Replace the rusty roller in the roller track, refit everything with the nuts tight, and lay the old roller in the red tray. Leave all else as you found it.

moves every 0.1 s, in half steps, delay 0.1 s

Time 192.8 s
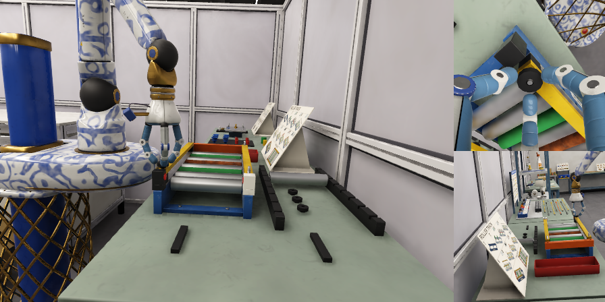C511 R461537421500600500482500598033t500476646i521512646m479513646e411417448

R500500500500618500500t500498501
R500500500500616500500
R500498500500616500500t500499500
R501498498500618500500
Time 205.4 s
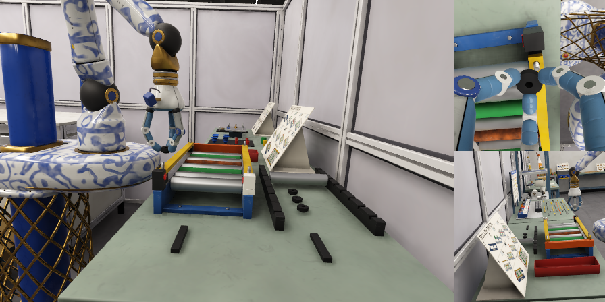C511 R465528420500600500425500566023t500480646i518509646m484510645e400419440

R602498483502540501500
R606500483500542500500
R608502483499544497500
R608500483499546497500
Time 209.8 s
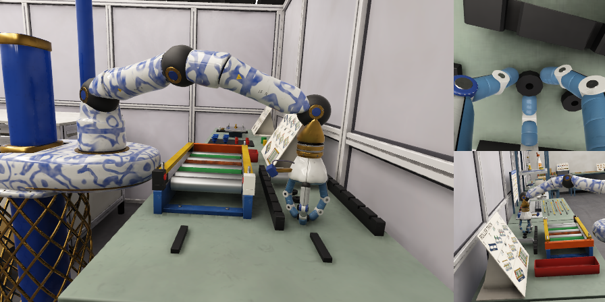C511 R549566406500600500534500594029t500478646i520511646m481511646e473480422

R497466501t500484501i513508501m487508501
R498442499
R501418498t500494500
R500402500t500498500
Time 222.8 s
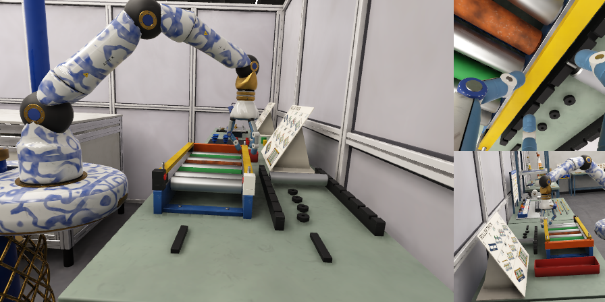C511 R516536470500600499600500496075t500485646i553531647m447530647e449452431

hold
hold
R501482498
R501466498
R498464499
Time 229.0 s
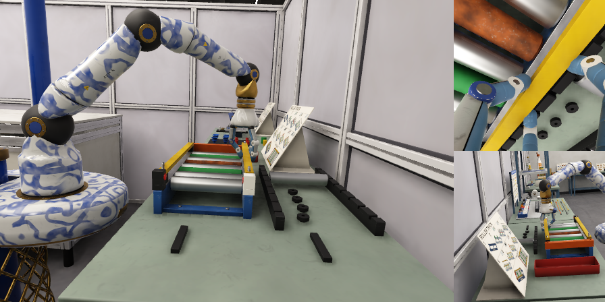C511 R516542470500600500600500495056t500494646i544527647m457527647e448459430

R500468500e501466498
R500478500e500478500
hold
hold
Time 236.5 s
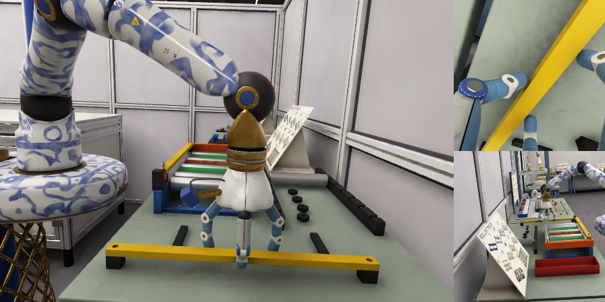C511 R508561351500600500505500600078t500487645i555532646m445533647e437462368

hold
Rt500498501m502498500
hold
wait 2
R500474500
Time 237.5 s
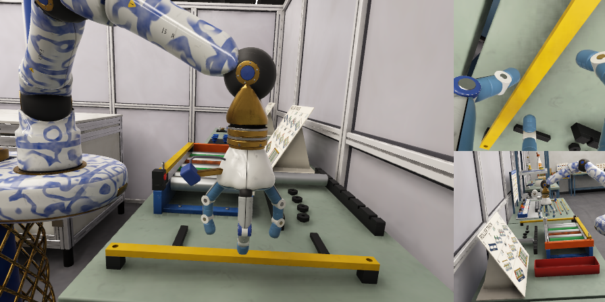C511 R508550351500600500505500600080t500479647i554531646m447531647e435457370

R499396504
R491400518500508500500
R484414541500516500500
R473442571501524503500
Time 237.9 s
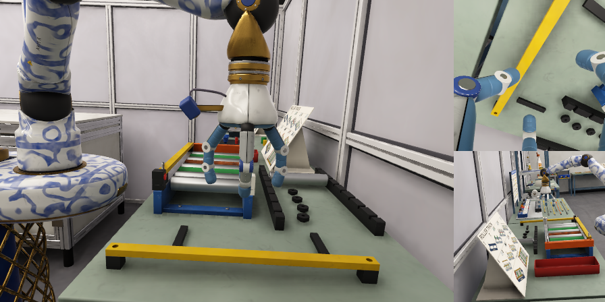C511 R507527353501600500508500600080t500479647i554531646m447531647e430448375

R465476592501534503500
R460496598502538501500
R460500600502536501500
R458502604502538501500
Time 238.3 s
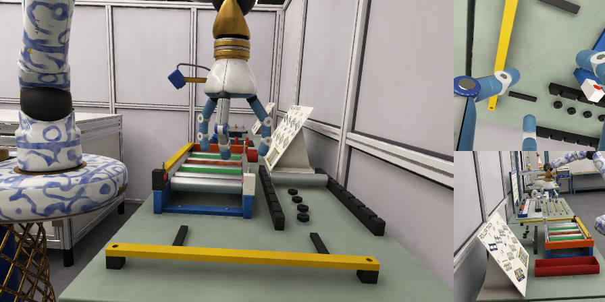C511 R500520371501600499530501595080t500479647i554531646m447531647e423436386

R460504605502538501500
R461504603504538501500
R459504602503538503500
R460504600501536503500
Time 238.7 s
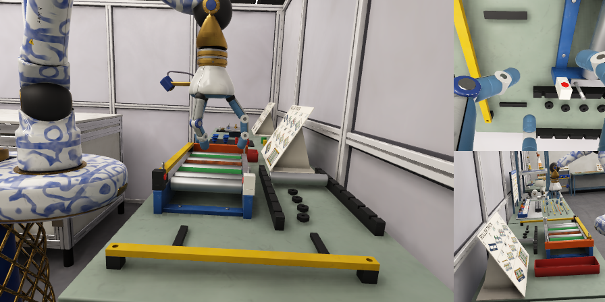C511 R492520393501600499556500583080t500479647i554531646m447531647e416427400

R461504603502538501500
R461504601502538501500
R460504600502536501500
R460504600504536501500
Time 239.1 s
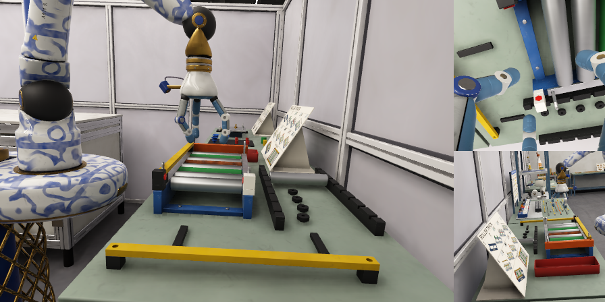C511 R483521416501600499578500563080t500479647i554531646m447531647e410422413

R461502601504538501500
R461502601502538501500
R459504602502538501500
R460504600502536501500
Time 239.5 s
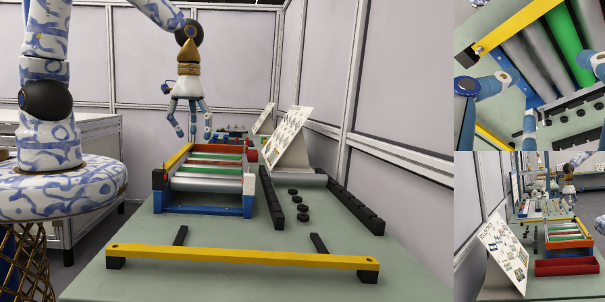C511 R474522438501600499592500538080t500479647i554531646m447531647e404421421

R461504601502536501500
R462504599504536501500
R465502592504534501500
R471502577502528501500
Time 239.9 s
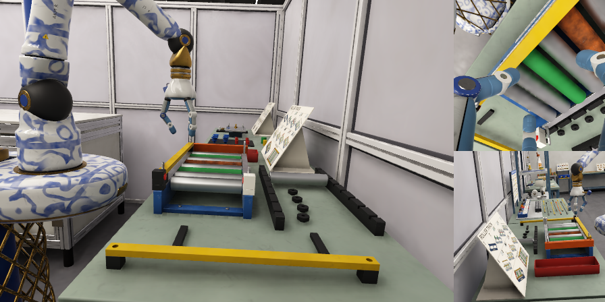C511 R466522460500600499599500511080t500479647i554531646m447531647e403420425

R479502558502520501500e520504499
R488500530502510501500e512504496
R496500509
hold
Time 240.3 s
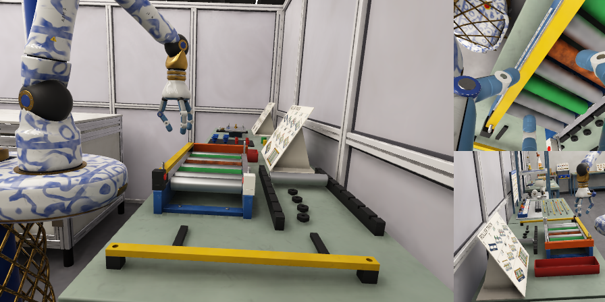C511 R461523472500600499600500495080t500479647i554531646m447531647e407421426

hold
hold
R501510498e498510499
R501526498e498526499
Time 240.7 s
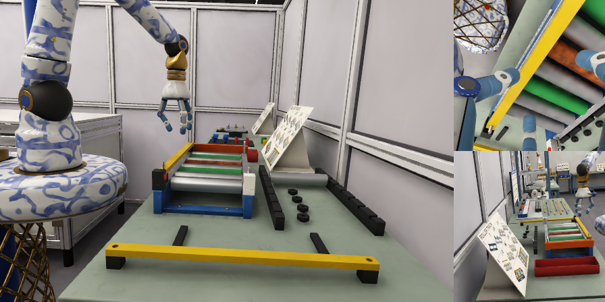C511 R461523473500600500600500496080t500479647i554531646m447531647e407421426

R500540500e500538500
R500546500e503542499
R500546500e503542499
R500536500e496540500
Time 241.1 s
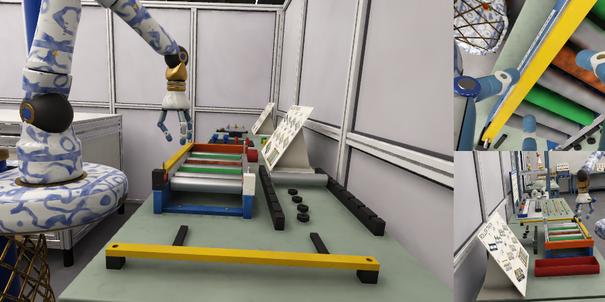C511 R461532472500600500600500496080t500479647i554531646m447531647e408429426

R500520500e493526501
Re496510500
R500500500
hold
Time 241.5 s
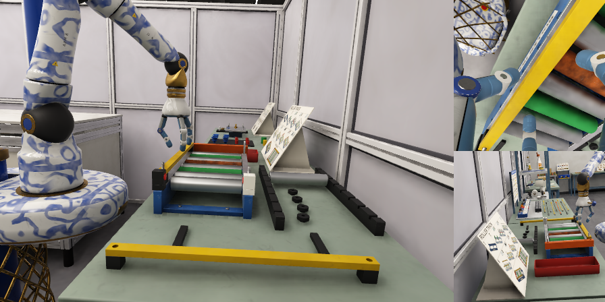C511 R461536472500600500600500496080t500479647i554531646m447531647e407435426

hold
R500504500
R500520500
R500536500
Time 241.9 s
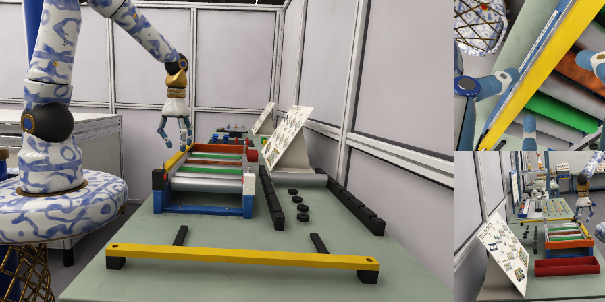C511 R461537472500600500600500496080t500479647i554531646m447531647e407435426

R500536500503500499500
R499528502
R500514500
Ri500499501
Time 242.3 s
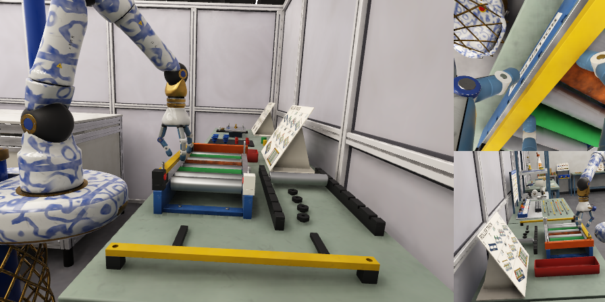C511 R461544473500600500600500496080t500479647i553532646m447531647e412436425

hold
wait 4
R501500498
hold
hold
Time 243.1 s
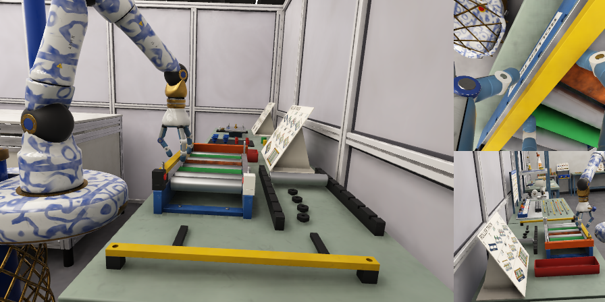C511 R461544472500600501600500496080t500479647i554531647m447531647e413436425

hold
Rt500509499i492496500m508495500
hold
Rt500510499i493496500
Rt500511497i493495499m506496499
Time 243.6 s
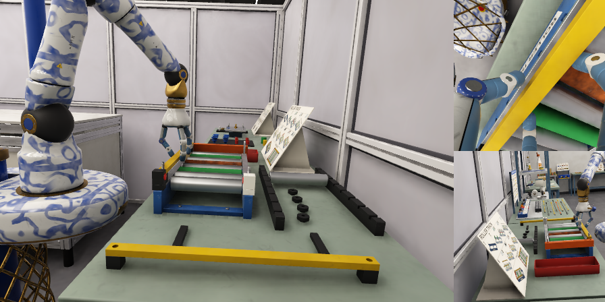C511 R461544472500600501600500496067t500487646i548529647m452528647e413436425

Rt500511496i493494499m507496499
Rt500508497i492493499m507495499
Rt500512496i493492500m506494500
Rt500511496i494491500m504493501
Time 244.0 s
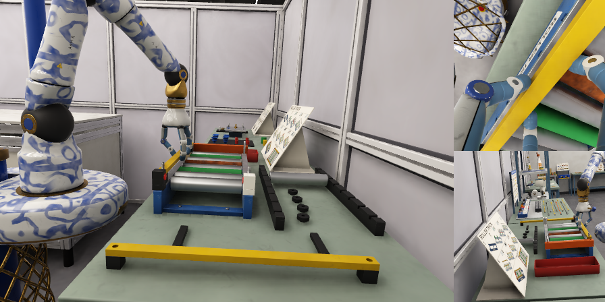C511 R461544472500600501600500496057t500493645i544527646m456527646e413436425

Ri496490500m502492501
hold
R500500500
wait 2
R500498500
R503494499
R503490499
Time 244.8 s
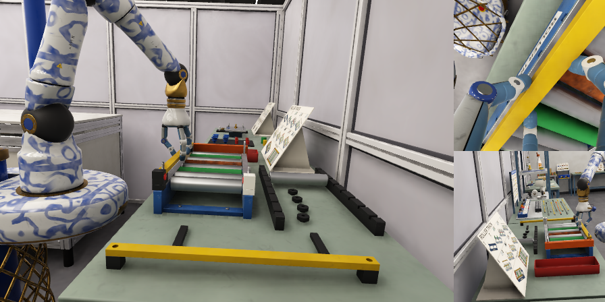C511 R461544472500600500600500495057t500494646i544527647m456527647e413436425

R500488500
hold
R500496500
R500496500
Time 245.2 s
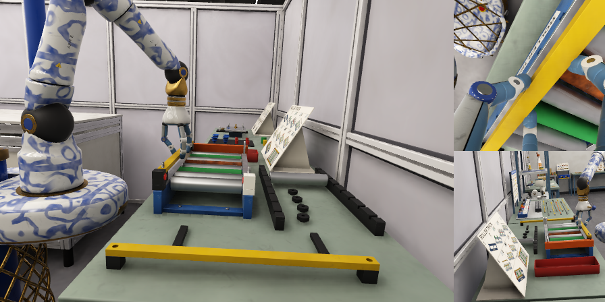C511 R461543472500600501600500495057t500494646i544527647m456527647e411436425

R500496500
R500496500
R500488500e503490499
R500474500e503476499
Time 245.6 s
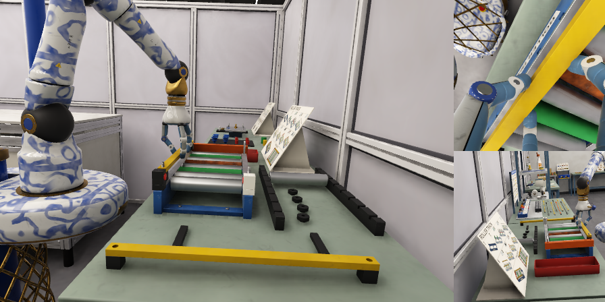C511 R461542472500600501600500495057t500494646i544527647m456527647e411436425

R500466500500500500500e503468499
R500472500e502472501
R500486500
hold
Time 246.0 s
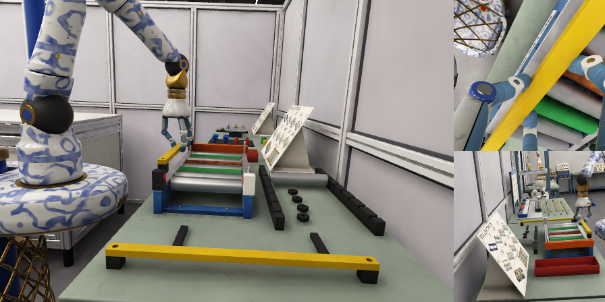C511 R461536472500600501600500495057t500494646i544527647m456527647e412430425

hold
hold
hold
R500492500
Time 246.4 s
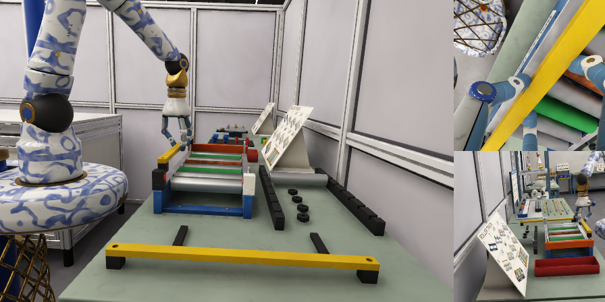C511 R461536472500600501600500495057t500494646i544527647m456527647e412430425

R500478500e498482499
R500464500e501464498
R499458497e502458501
R499460497e502458501
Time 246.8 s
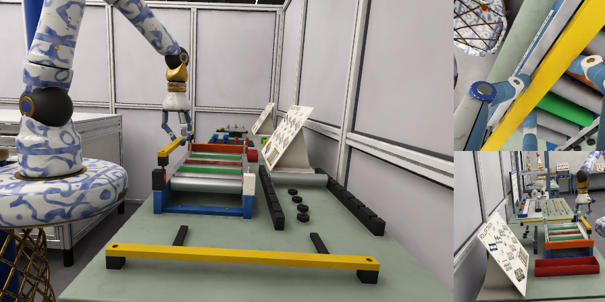C511 R461531472500600501600500495057t500494646i544527647m456527647e411426425

R500472500e504472501
hold
hold
hold
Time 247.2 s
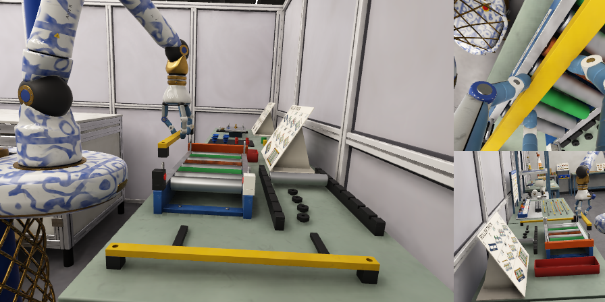C511 R461526472500600500600500495057t500494646i544527647m456527647e412420425

hold
hold
R502488490500498500500
R507482477500492500500
R515488458500486500500
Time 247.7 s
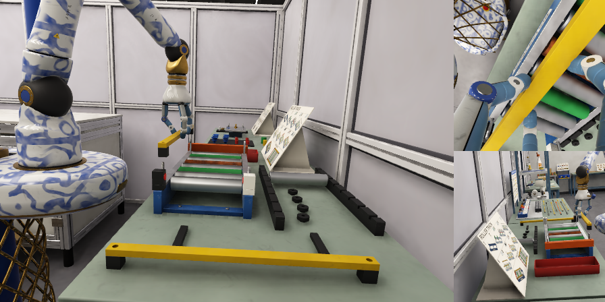C511 R462526472500600500600500496057t500494646i544527647m456527647e411419425

R521496444498482499500
R527498429498476499500
R528496421500472500500
R529498412500472500500
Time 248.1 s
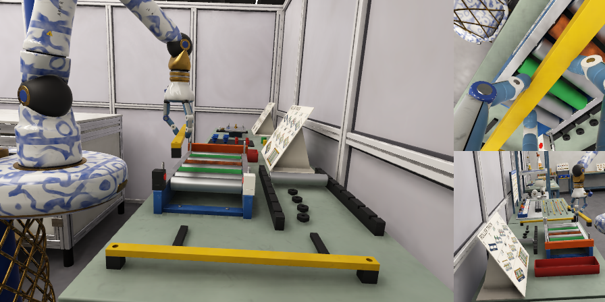C511 R466524460500600500599500510057t500494646i544527647m456527647e407419423

R529498412498472499500
R531498413498470499500
R531498413498470499500
R531498413498472499500
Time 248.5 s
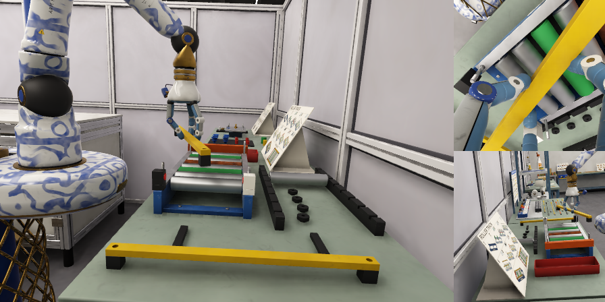C511 R472524441500600501595500532057t500494646i544526647m456527647e407419419

R530496415498472499500
R531496413498470499500
R531498413498470499500e518510455
R531498413499472497500e518514451
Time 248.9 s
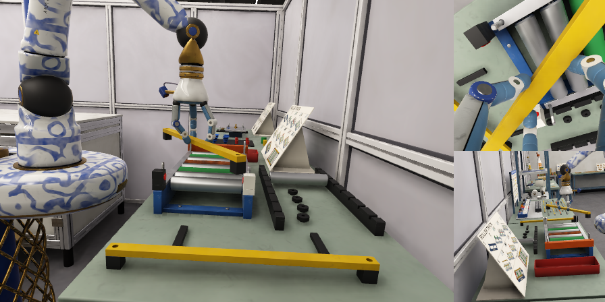C511 R479524421499600501585500552057t500494646i544526647m456527647e410420413

R531498411499472497500
R531498413498470499500
R531498413498470499500
R531498413498472499500
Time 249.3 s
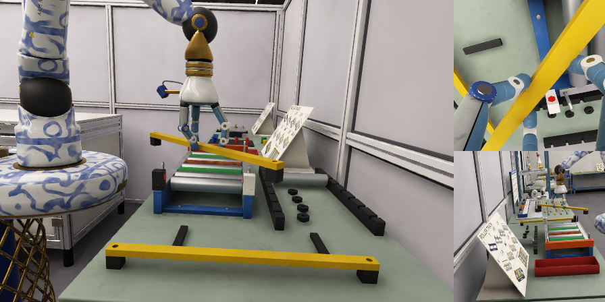C511 R486524402499600501571500570057t500493646i544526647m456527647e414423401

R530498415499472497500
R532498416499470497500
R531498413498470499500
R530498415498472499500
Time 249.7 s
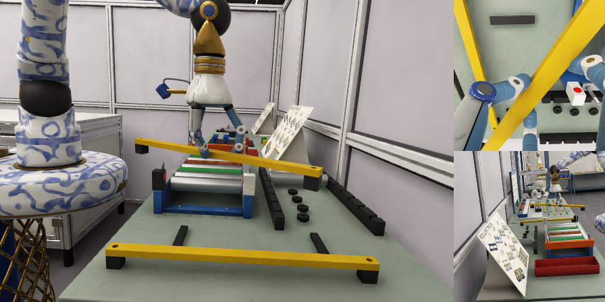C511 R492524383500600501553499585057t500493646i544526647m456527647e418429390

R531496413499472497500
R530498415499472497500
R530498415498472499500e522546451
R532498416498472499500
